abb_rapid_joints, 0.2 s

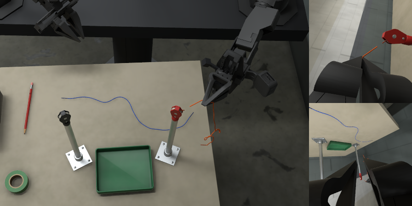R joints 51 -10 138 1 -10 -4, 327 -144 183, 56 68 -48, -79 61 -5, 14. L joints 25 16 95 161 26 -75, 609 179 341, 83 -55 7, 8 0 -100, 0. Camera 1031 22 1178, -45 4 -89, 1 100 4
T_ROB_R: MoveAbsJ [50.8,-9.9,138.1,1.1,-9.7,-4.4], vmax, fine, tool0;
T_ROB_R: g_MoveTo 13.7;
T_ROB_L: MoveAbsJ [25.3,15.8,94.9,161.4,26.0,-75.2], vmax, fine, tool0;
T_ROB_L: g_MoveTo 0.0;

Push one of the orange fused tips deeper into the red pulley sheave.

! wait
